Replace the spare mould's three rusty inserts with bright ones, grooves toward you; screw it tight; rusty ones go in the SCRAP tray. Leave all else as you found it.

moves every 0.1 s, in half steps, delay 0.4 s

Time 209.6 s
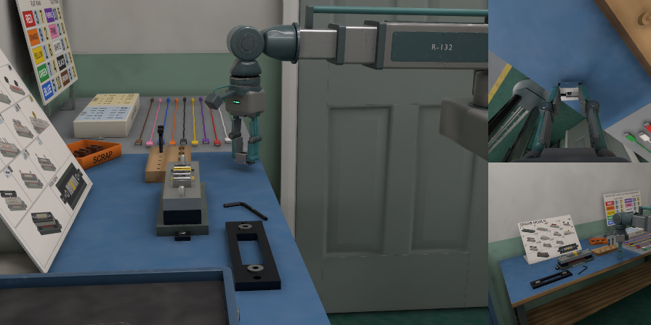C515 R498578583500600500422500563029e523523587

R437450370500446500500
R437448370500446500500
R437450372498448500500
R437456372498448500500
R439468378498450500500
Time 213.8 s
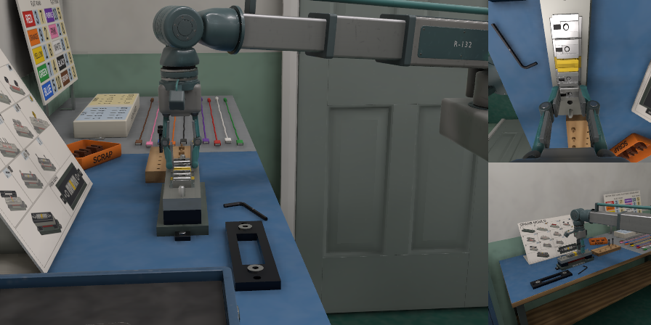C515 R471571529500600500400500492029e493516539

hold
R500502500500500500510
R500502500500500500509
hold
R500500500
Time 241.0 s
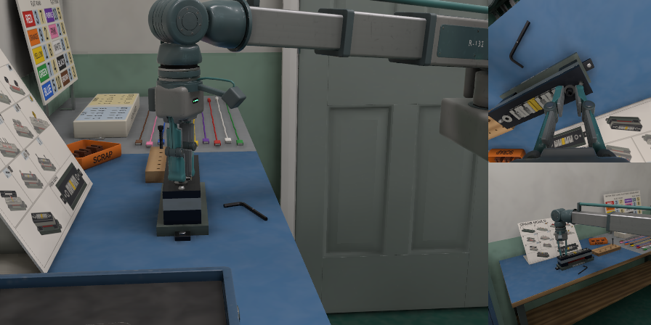C515 R473567497500600500484500401019e495513511

R500500500500338500500
R500500500500338500500
R500500500500338500500
R500500500500338500500
R500500500500338500500
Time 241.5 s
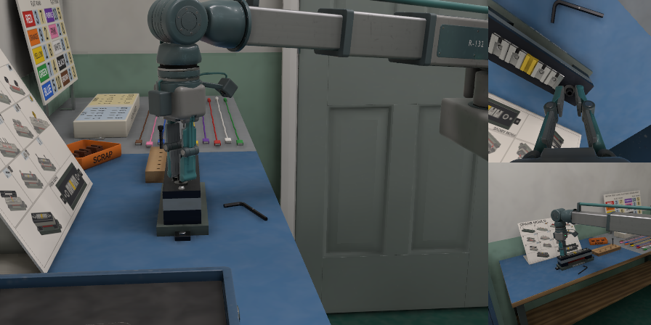C515 R473567498500600500575500433019e494513511

R500500500500338500500
R500500500500338500500
R500500500500338500500
R500500500500348500500
R500500500500388500500
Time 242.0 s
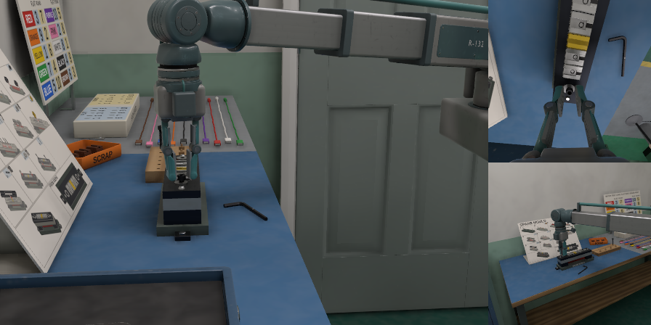C515 R473567498500600500593500538019e494513511

R500500500500436500481
hold
hold
hold
hold
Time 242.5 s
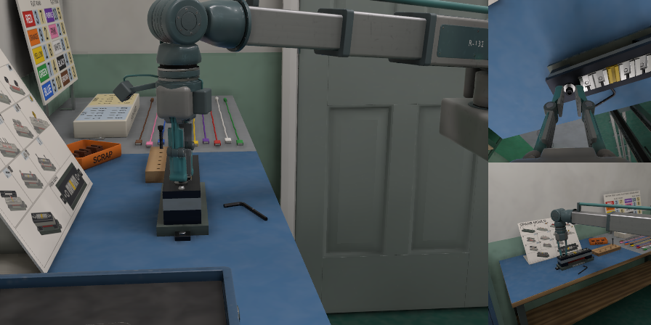C515 R473567498500600500516500599019e494513511

hold
hold
hold
R500502500500548500500
R500502500500594500500
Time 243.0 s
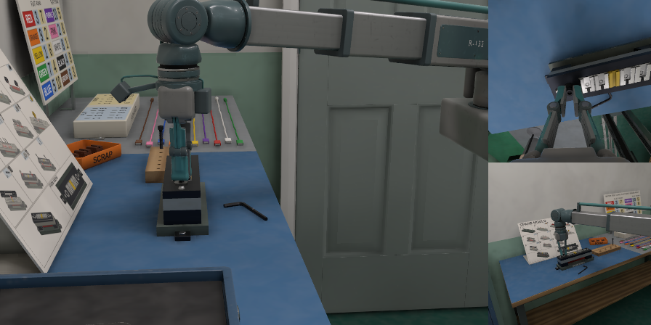C515 R473567497500600500513500599011e494512511

R500502500500632500500
R500502500500646500500
R500502500500650500500
R500502500500652500500
R500502500500652500500
R500502500500654500500
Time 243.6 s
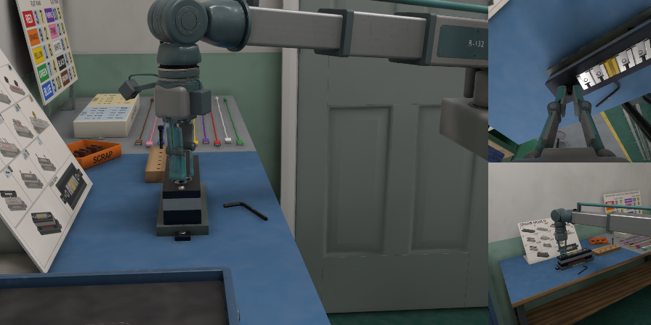C515 R473567497500600500549500587010e494513511

R500502500500654500500
R500502500500654500500
R500502500500652500500
R500502500500652500500
R500502500500652500500
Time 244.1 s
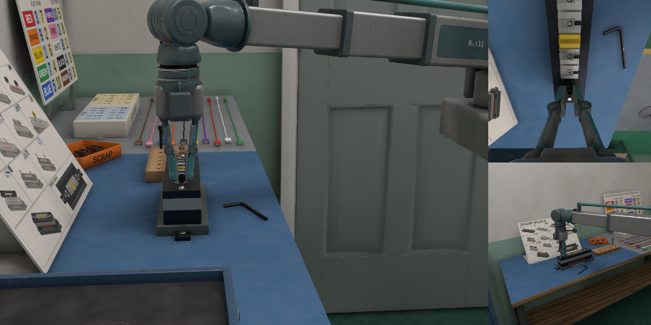C515 R473567497500600500600500491010e494513511

R500502500500652500500
R500502500500652500500
R500502500500652500500
R500502500500654500500
R500502500500654500500
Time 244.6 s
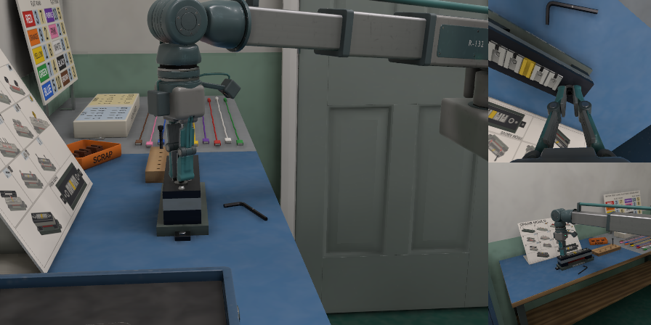C515 R473567497500600500541500409010e494513511

R500502500500654500500
R500502500500652500500
R500502500500652500500
R500502500500652500500
R500502500500652500500
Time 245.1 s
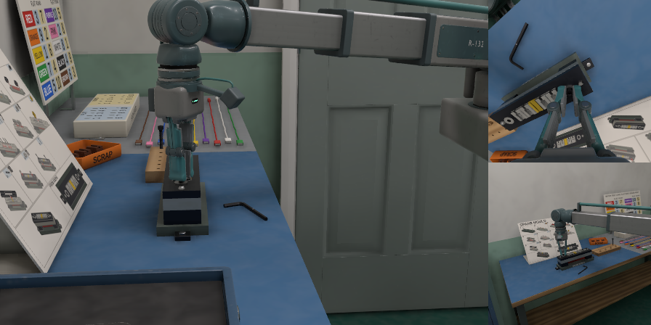C515 R473567498500600500441500419010e494513511

R500502500500650500500
R500502500500638500500
R500502500500620500510
R500502500500582500508
hold
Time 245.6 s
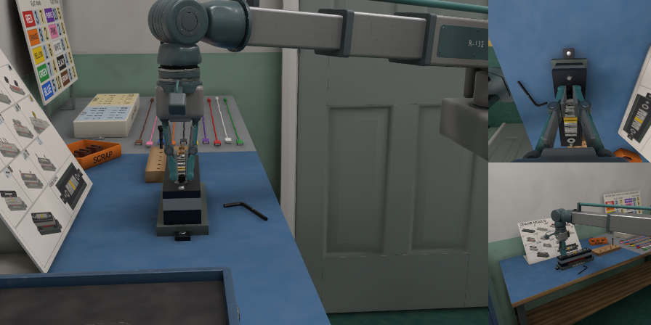C515 R473567498500600500400500501010e494513511

hold
hold
hold
R500498500500492500500
R500500500500452500500
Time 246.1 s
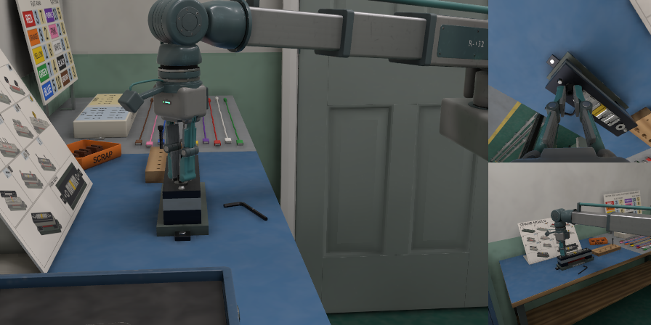C515 R473568498500600500427500568018e495513511

R500500500500404500500
R500500500500364500500
R500500500500346500500
R500500500500340500500
R500500500500338500500
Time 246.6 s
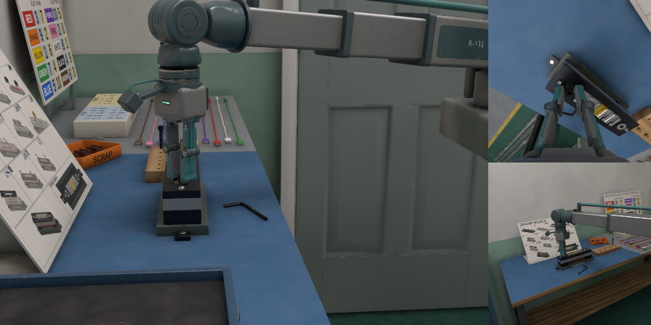C515 R473568498500600500424500565019e495513511

R500500500500338500500
R500500500500338500500
R500500500500338500500
R500500500500338500500
R500500500500340500500
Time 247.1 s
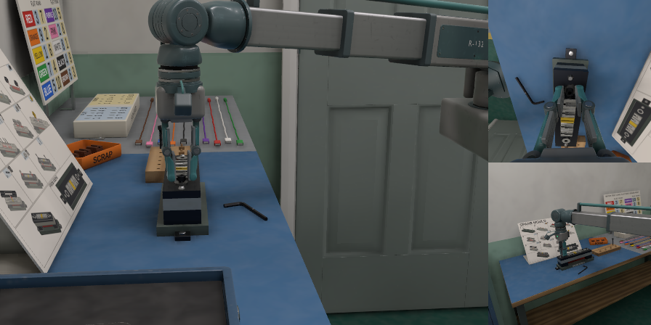C515 R473568498500600500404500471019e495513511

R500500500500340500500
R500500500500340500500
R500500500500338500500
R500500500500338500500
R500500500500338500500
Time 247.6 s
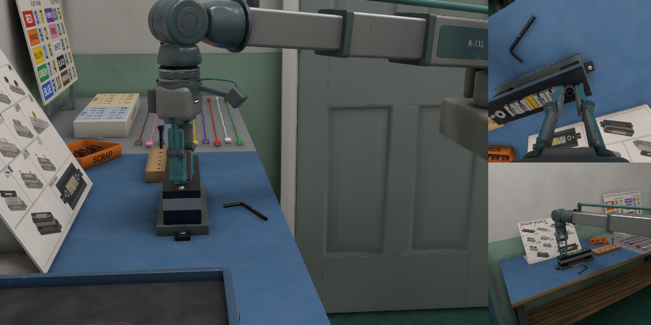C515 R473568498500600500495499400019e495513511

R500500500500338500500
R500500500500338500500
R500500500500338502500
R500500500500338502500
R500500500500338502500
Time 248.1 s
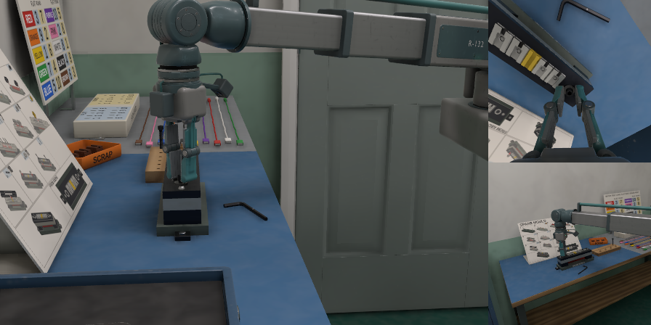C515 R473568498500600500582499442019e494513511

R500500500500338500500
R500500500500338500500
R500500500500348500500
R500500500500388500500
R500500500500436500481
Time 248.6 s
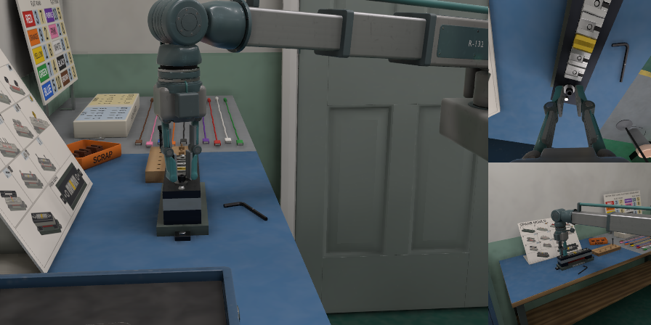C515 R473567498500600500582500558019e494513511

hold
hold
hold
hold
hold
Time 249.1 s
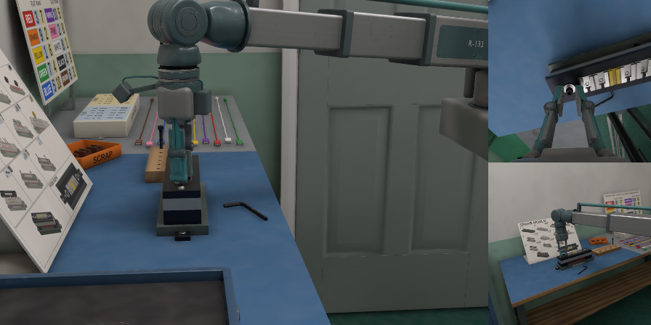C515 R473567498500600500514500599019e494513511

hold
hold
hold
hold
R500500500500548500500
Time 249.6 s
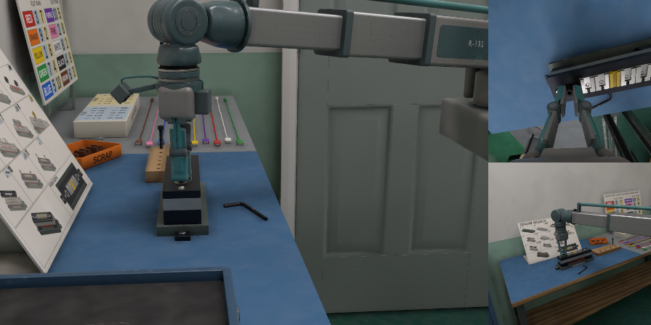C515 R473567497500600500512500599011e494513511

R500500500500594500500
R500500500500634500500
R500502500500646500500
R500502500500650500500
R500502500500652500500
R500500500500652500500
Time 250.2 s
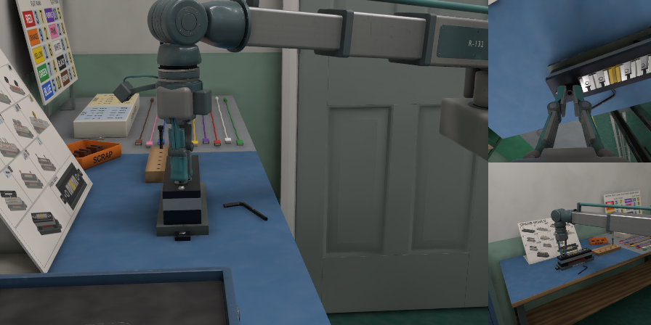C515 R473567497500600500531500595010e494513511

R500500500500652500500
R500500500500652500500
R500500500500652500500
R500500500500654500500
R500500500500654500500
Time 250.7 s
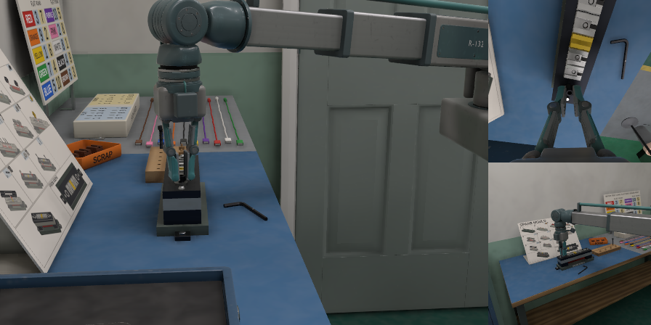C515 R473567497500600500597500522010e494513511

R500500500500654500500
R500500500500652500500
R500502500500652500500
R500502500500652500500
R500502500500652500500
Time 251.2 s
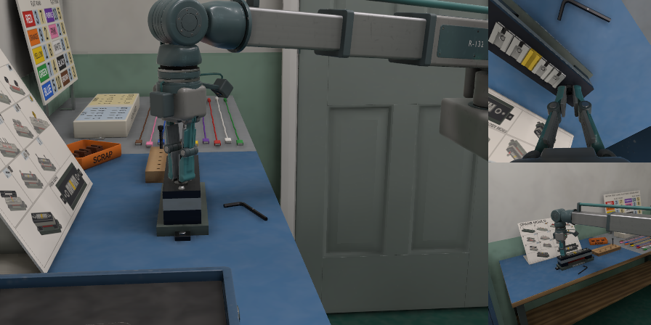C515 R473568497500600500567500426010e495513511

R500502500500652500500
R500502500500654500500
R500502500500654500500
R500502500500654500500
R500500500500652500500
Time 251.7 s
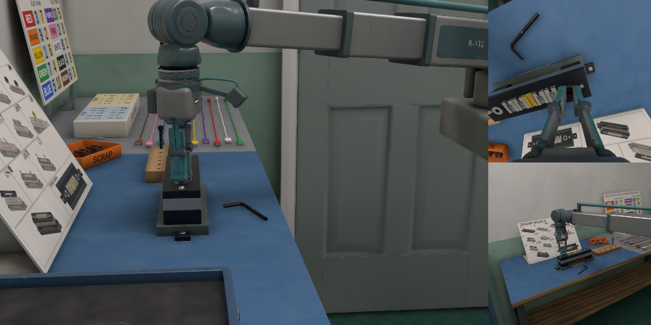C515 R473568497500600500459500409010e494513511

R500500500500652500500
R500500500500650500500
R500500500500638500500
R500500500500620500510
R500500500500582500508
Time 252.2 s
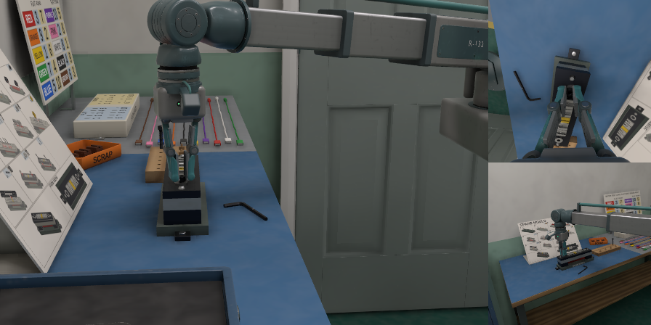C515 R473568498500600500402500480010e494513511

hold
R500502500
R500502500500496500500
R500500500500452500500
R500500500500402500500
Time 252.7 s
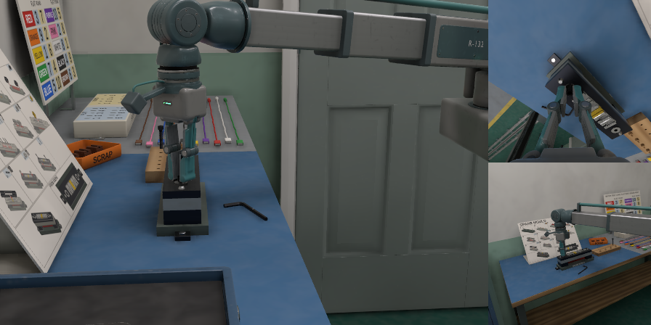C515 R473568498500600500426500567018e494513511

R500500500500364500500
R500500500500346500500
R500500500500340500500
R500500500500338500500
R500500500500338500500
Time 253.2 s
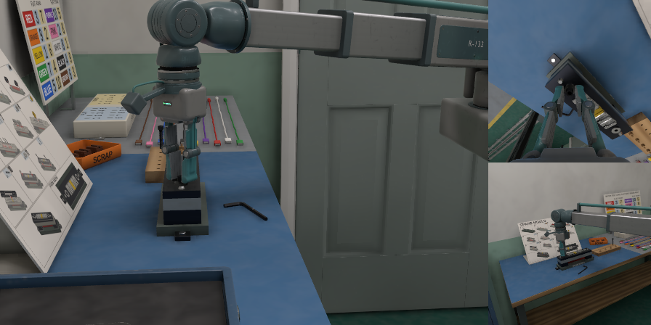C515 R473568498500600500411500545019e494513511

R500500500500338500500
R500500500500340500500
R500500500500340500500
R500500500500338500500
R500500500500338500500
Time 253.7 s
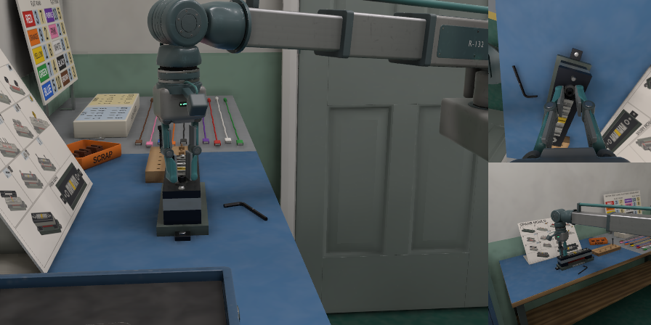C515 R473568498500600500413500450019e494513511

R500500500500338500500
R500500500500338500500
R500500500500338500500
R500500500500338500500
R500500500500340500500
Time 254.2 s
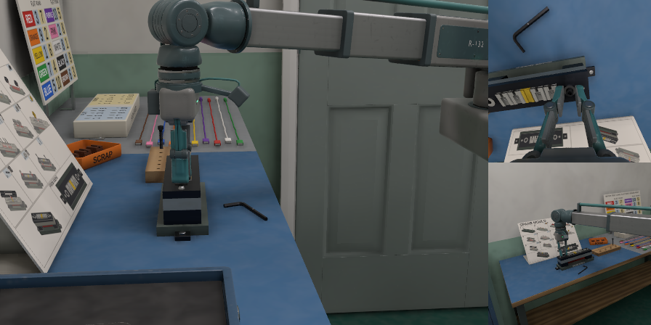C515 R473568498500600500517500402019e495513511

R500500500500340500500
R500500500500338500500
R500500500500338500500
R500500500500338500500
R500500500500338500500
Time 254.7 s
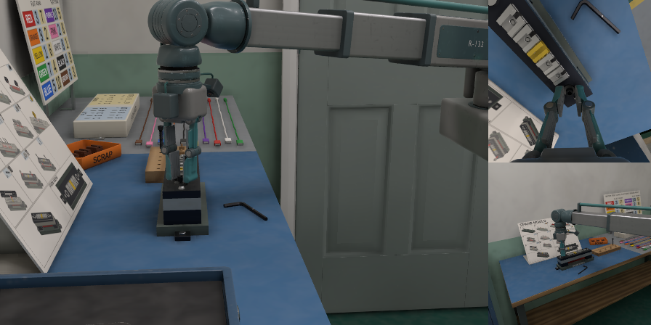C515 R473568498500600500592500462019e494513511

R500500500500338500500
R500500500500346500500
R500500500500388500500
R500500500500436500481
hold
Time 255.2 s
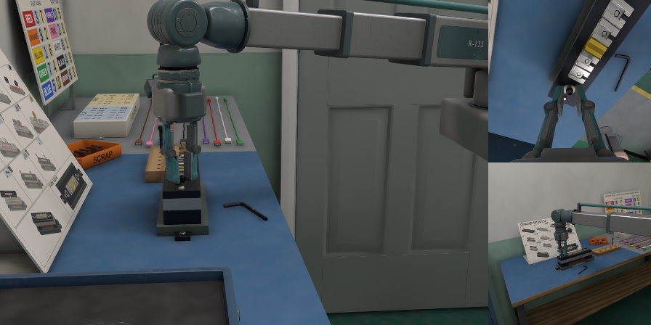C515 R473568498500600500575500566019e494513511

hold
hold
hold
hold
hold
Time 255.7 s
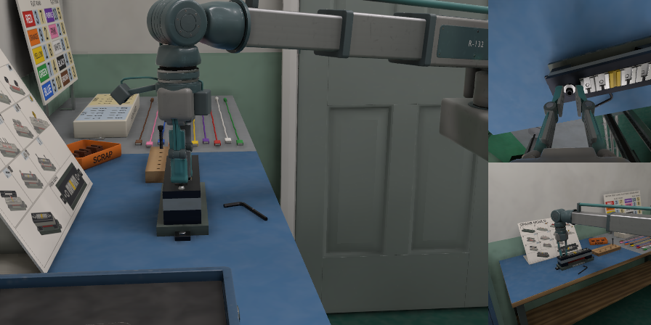C515 R473568498500600500513500599014e494513511

hold
R500500500500548500500
R500502500500594500500
R500502500500632500500
R500502500500646500500
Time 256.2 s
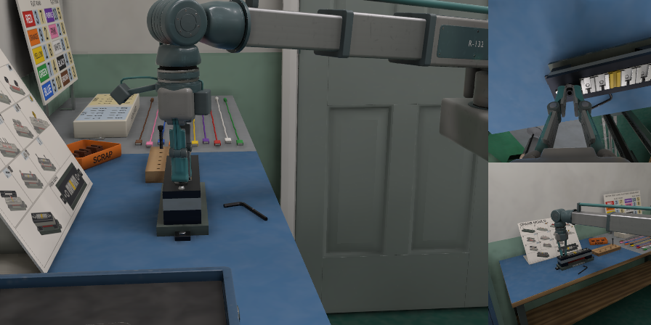C515 R473568497500600500513500599011e494513511

R500502500500650500500
R500502500500652500500
R500502500500652500500
R500502500500654500500
R500502500502654500500
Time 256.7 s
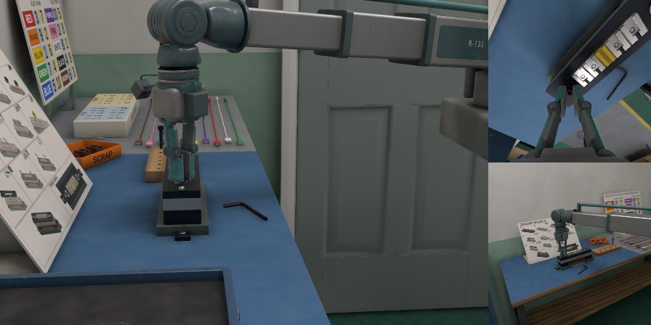C515 R473568497500600500580500560010e494513511

R500502500502654500500
R500502500500652500500
R500502500500652500500
R500502500500652500500
R500502500500652500500
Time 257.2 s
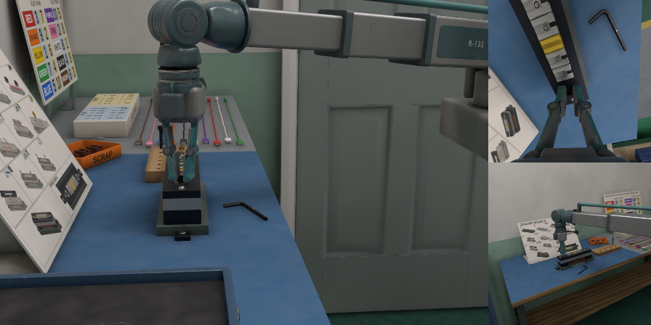C515 R473568497500600500595500470010e494513511

R500502500500652500500
R500502500500652500500
R500502500500654500500
R500502500500654500500
R500502500500654500500
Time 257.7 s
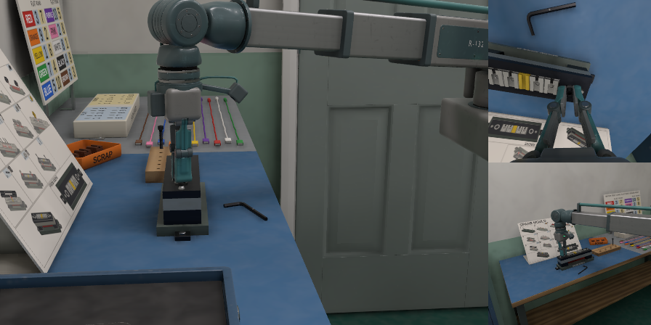C515 R473568497500600500511500401010e494513511

R500502500500652500500
R500502500500652500500
R500502500500652500500
R500502500500652500500
R500502500500650500500
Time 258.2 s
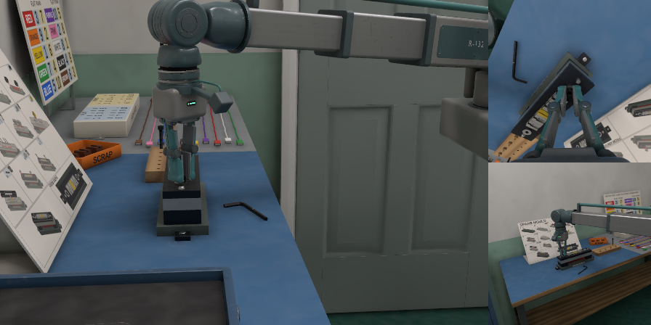C515 R473568497500600500419500442010e494513511

R500502500500638500500
R500502500500620500510
R500502500500582500508
hold
hold
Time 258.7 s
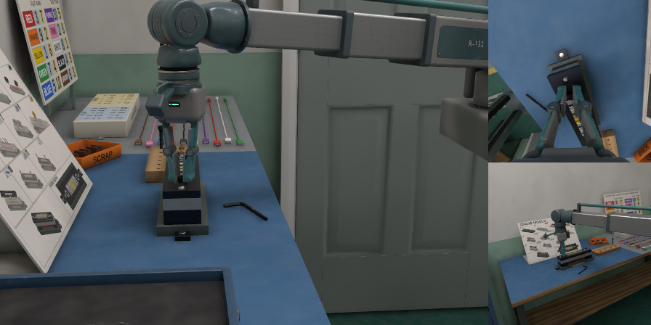C515 R473568498500600500405500531010e494513511

R500498500500496500500
R500498500500452500500
R500498500500404500500
R500500500500364500500
R500500500500346500500
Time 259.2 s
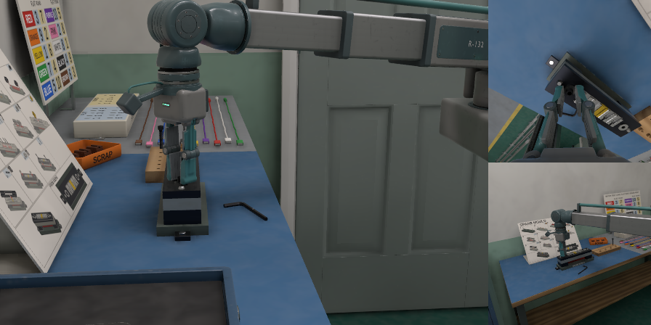C515 R473568498500600500428500570019e494514511

R500500500500340500500
R500500500500340500500
R500500500500338500500
R500500500500338500500
R500500500500338500500
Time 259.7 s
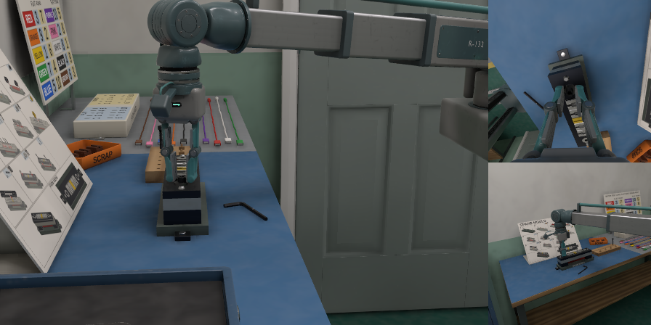C515 R473568498500600500400500504019e494513511

R500500500500338500500
R500500500500338500500
R500500500500338500500
R500500500500340500500
R500500500500340500500
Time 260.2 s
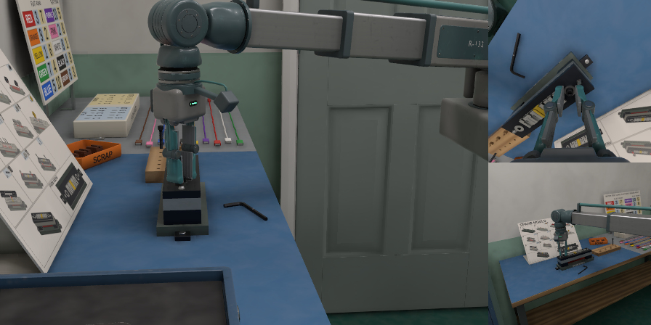C515 R473568498500600500463500407019e495513511

R500500500500340500500
R500500500500338500500
R500500500500338500500
R500500500500338500500
R500500500500338500500
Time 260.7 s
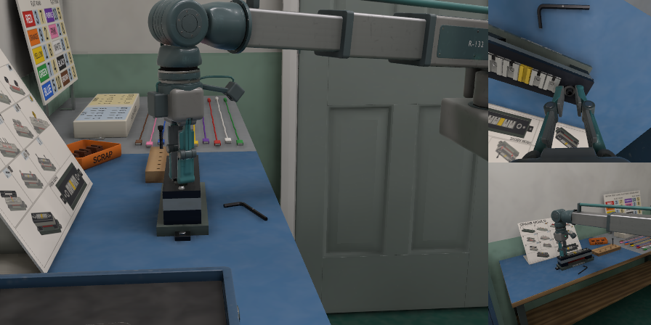C515 R473568498500600500558500418019e495513511

R500500500500338500500
R500500500500338500500
R500500500500338500500
R500500500500338500500
R500500500500346500500
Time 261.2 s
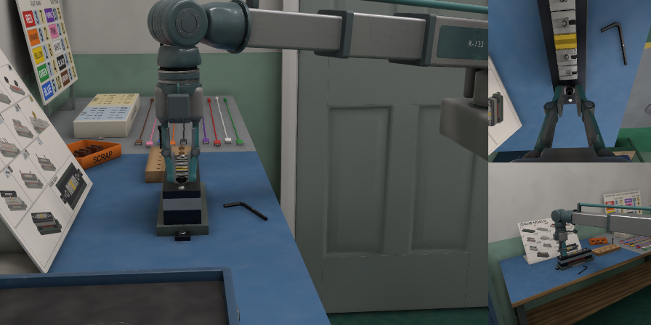C515 R473568498500600500599500516019e494513511

R500500500500388500500
R500500500500436500481
hold
hold
hold
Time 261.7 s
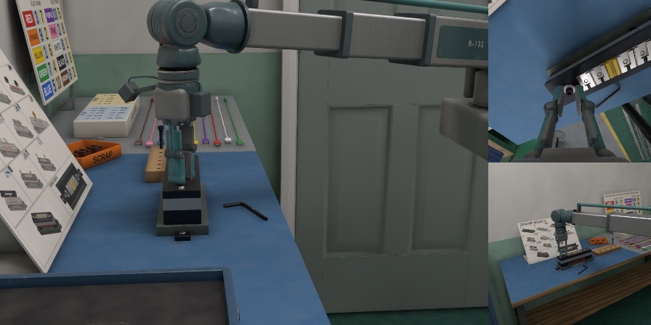C515 R473568498500600500530500595019e494513511

hold
hold
hold
hold
R500502500500550500500
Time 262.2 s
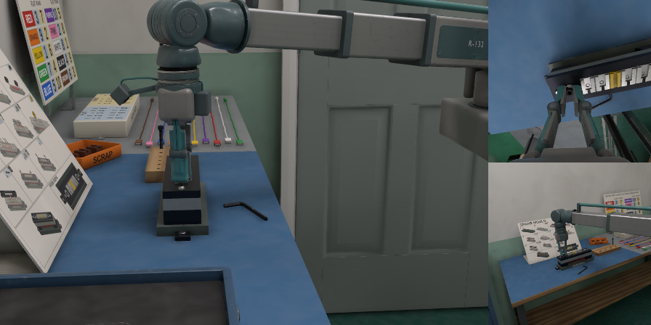C515 R473568497500600500512500599011e494513511

R500502500500598500500
R500502500500640500500
R500502500500652500500
R500502500500658500500
R500502500500658500500
R500502500500660500500
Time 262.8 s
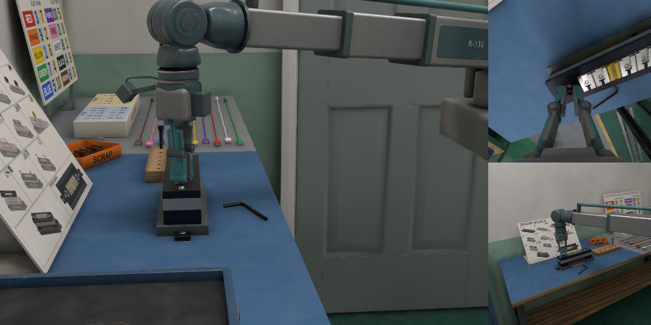C515 R473568497500600500541500591010e494513511

R500502500500660500500
R500502500502660500500
R500502500502660500500
R500502500500660500500
R500502500500660500500
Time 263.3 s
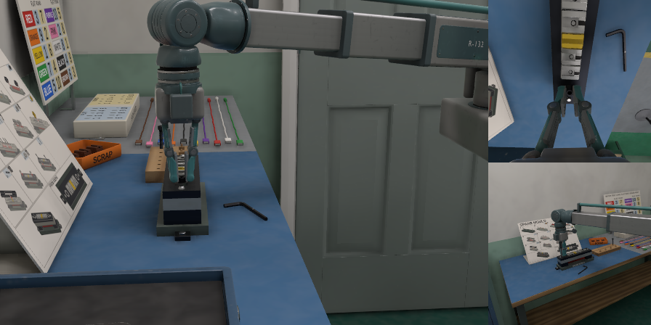C515 R473568497500600500600500506010e494513511

R500502500500658500500
R500502500500658500500
R500502500500658500500
R500502500500660500500
R500502500500660500500
